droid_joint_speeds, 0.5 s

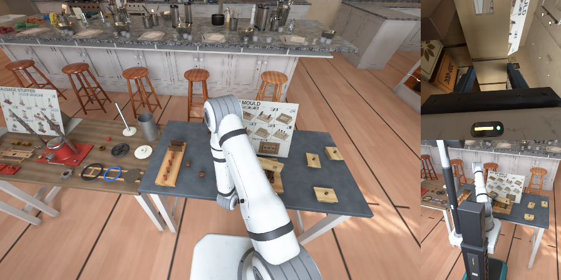R joints -25 60 141 -124 103 107, 497 4 910, 87 -49 1, -1 0 100, 60. Torso joints 531. Base. Camera 3 157 1563, 69 6 -72, 8 -100 0

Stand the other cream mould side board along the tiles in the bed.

[0.00, -0.01, 0.01, 0.00, -0.01, -0.01, 0.35, 0.000, 0.000, 0.000, 0.000]
